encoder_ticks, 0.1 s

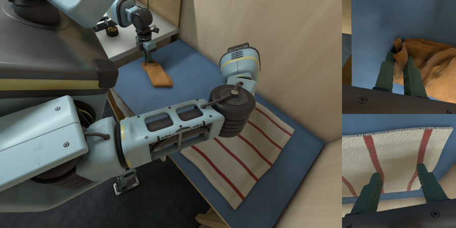R joints 116 15 -102 58 65 -91 -70, 681 -227 905, 23 -50 -84, 90 43 -1, 52. L joints 99 58 -83 120 80 -82 71, 428 242 856, 1 -11 -99, 16 -98 11, 14. Torso joints 408. Base. Camera 166 -403 1426, 30 43 -85, 87 -50 6
3370,2215,887,2709,2788,1013,1248,52,3170,2714,1104,3416,2961,1118,2852,14,408,0,0,2048

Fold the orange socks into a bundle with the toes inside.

3370,2214,887,2708,2788,1013,1247,52,3167,2704,1102,3414,2955,1119,2860,8,408,0,0,2048
